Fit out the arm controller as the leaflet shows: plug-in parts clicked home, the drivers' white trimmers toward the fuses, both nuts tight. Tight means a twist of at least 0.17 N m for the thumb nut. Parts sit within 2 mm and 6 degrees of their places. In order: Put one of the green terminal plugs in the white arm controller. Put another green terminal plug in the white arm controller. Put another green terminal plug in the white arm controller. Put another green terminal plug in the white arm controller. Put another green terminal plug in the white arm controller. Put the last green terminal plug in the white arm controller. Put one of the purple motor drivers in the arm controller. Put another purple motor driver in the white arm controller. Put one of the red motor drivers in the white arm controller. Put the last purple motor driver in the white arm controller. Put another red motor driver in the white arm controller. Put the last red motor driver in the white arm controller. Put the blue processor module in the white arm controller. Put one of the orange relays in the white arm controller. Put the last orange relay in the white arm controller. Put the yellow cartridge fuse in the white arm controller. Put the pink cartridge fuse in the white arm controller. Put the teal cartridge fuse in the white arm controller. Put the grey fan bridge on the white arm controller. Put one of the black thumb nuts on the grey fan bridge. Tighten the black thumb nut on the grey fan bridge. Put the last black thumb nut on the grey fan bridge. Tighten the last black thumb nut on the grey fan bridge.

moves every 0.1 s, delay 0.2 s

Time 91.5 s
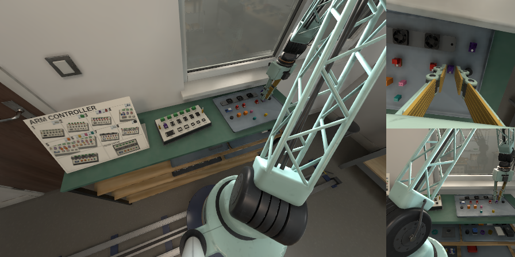C556 R629659428500600500594500535027e596485360

hold
hold
hold
hold
hold
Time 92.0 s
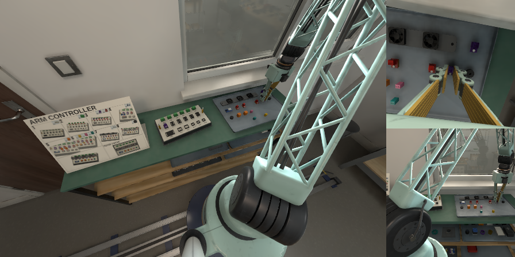C556 R629661428500600500594500535013e597485361

hold
hold
R500487500
R499471500
R493455497
R485450494
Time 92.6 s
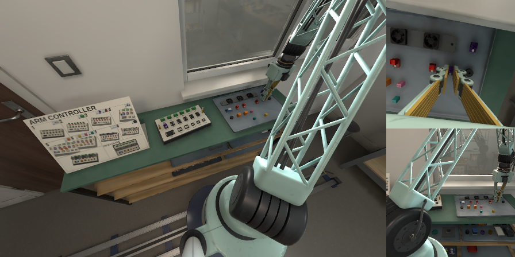C556 R629655428500600500594500535013e595482358

R470454488499499500500
R456464484
R446479481
R442490479498499501500
R440498479498498502500
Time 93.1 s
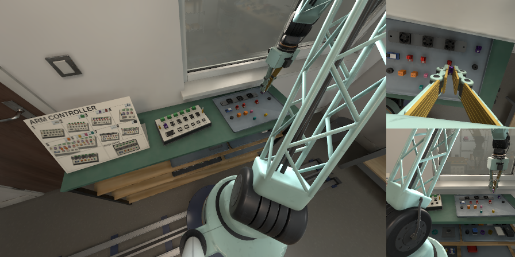C556 R611633421502600501594498535013e579465343

R439500477
R440500477499499502500
R440501477499498503500
R439501478
R440501478
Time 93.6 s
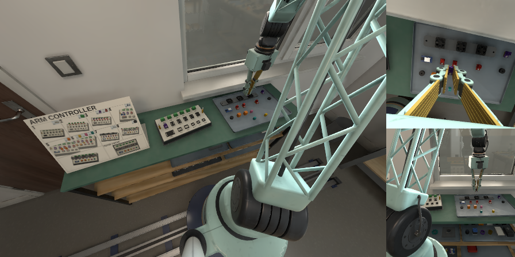C556 R579633409502600501592497538013e562457334

R440500477498499502500
R439501477499498502500
R439501477499498503500
R441500477
R440500478498499503500
